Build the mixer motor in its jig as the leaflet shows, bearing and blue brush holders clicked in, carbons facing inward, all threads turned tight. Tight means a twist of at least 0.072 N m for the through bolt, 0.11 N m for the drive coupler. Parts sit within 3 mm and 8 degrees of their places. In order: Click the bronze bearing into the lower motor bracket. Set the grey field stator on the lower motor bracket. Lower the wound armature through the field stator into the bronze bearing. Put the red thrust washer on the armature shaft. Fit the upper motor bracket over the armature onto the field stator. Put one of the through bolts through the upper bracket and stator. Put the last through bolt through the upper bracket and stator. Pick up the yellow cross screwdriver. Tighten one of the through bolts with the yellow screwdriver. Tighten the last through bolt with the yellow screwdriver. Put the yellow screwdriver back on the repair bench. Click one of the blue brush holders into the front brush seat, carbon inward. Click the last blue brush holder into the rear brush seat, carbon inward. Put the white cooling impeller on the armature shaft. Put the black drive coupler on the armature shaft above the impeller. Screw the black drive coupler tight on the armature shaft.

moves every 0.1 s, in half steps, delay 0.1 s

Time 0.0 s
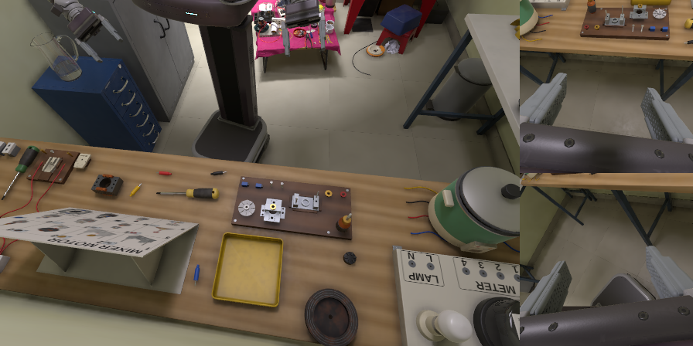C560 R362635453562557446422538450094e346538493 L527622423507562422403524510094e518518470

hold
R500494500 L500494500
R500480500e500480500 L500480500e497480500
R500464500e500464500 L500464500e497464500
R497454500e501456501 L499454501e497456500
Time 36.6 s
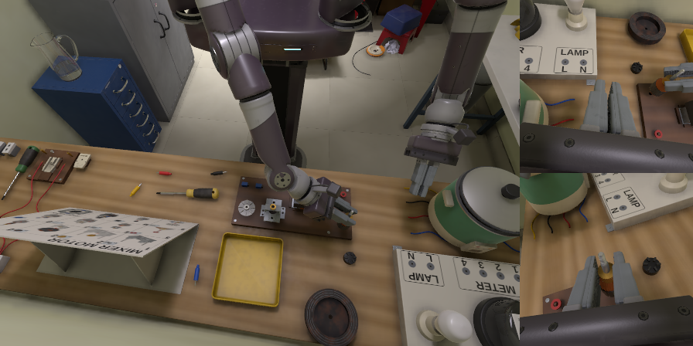C560 R552656306580553472468499405020e483580368 L585642315476563426405500530007e580542380

R434442553500512500500
R415452565501516499500
R415464565500516497500
R428478555500514497500
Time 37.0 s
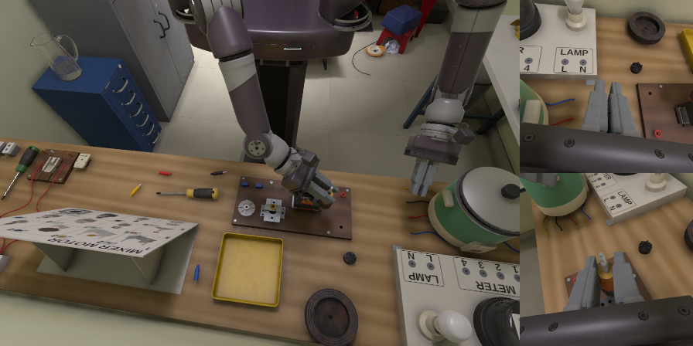C560 R534644320576552462456499410020e473559381 L585642316476563426405500531007e580542380

R456504535501508499500
R483526514
R496520504500502500500
R497504503
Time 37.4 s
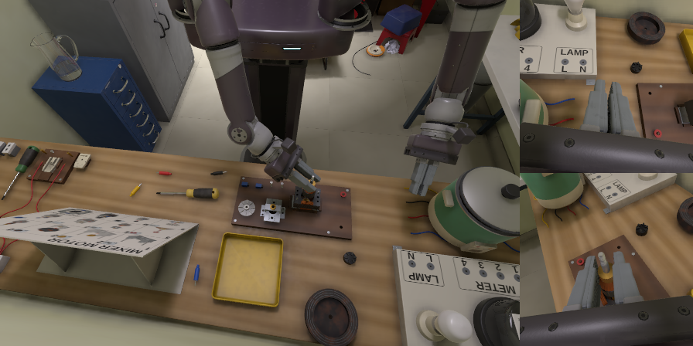C560 R529648324575552459452500412020e471560383 L585642315476563426405500530007e580542380

hold
hold
R497496503
hold
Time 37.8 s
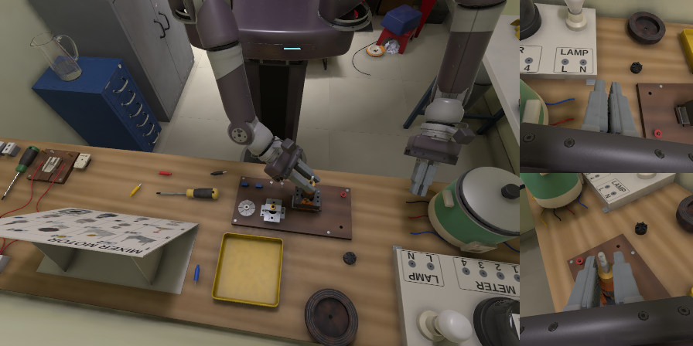C560 R529647324575552459452500412020e471560384 L585642316476563426405500530007e580542380

hold
R499498501
hold
R499496501
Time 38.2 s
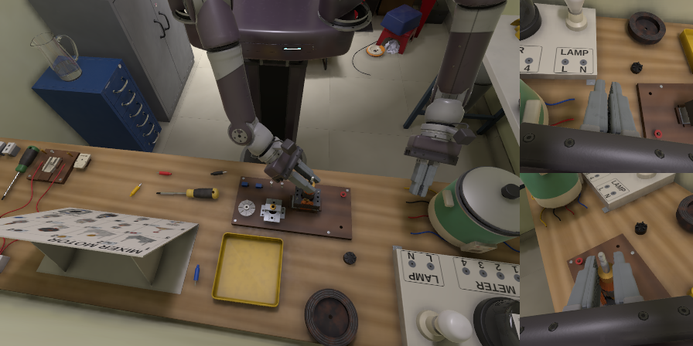C560 R529648324575552459452500412020e471560383 L585642315476563426405500530007e580542380

hold
hold
R499506501
R499514501499500501500e506510489
R499512501e506506489
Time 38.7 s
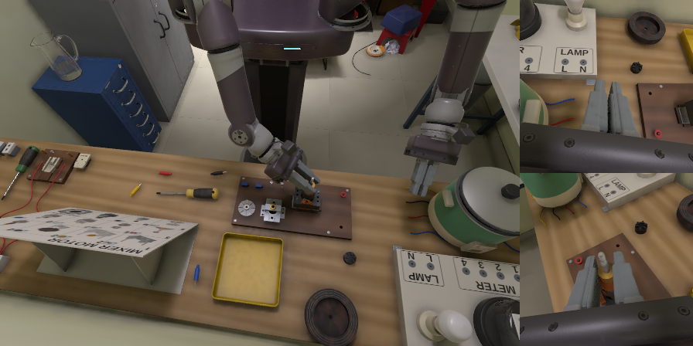C560 R529650324575553459452499412020e471561382 L585642316476563426405500530007e580542380

R499506501e504502490
R497504503e503504492
R497504503e502504493
Re503504494
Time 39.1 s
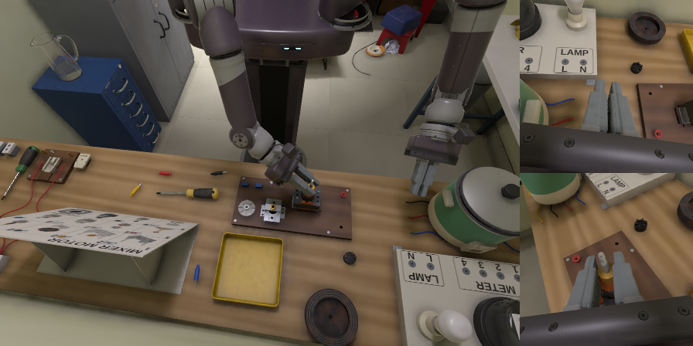C560 R529651324574552459452499412020e472562381 L585642316476563426405500530007e580542380

hold
hold
R499512504
R499522504e506516489
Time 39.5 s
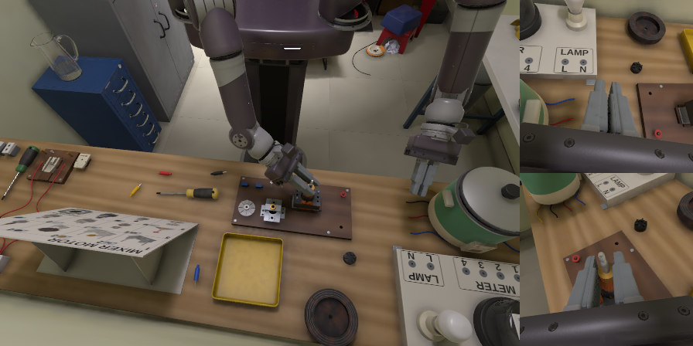C560 R529651324575552458452499412020e472562380 L585642316476563426405500530007e580542380

R500526503e507516485
R499530501e507512487
R501532499
R504534499
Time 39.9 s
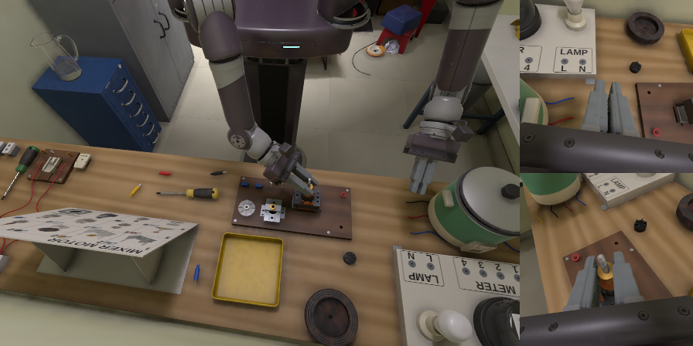C560 R528652324575550457452497412020e472563379 L585641316476563426405500530007e580542380

hold
hold
hold
R503510503503500503500
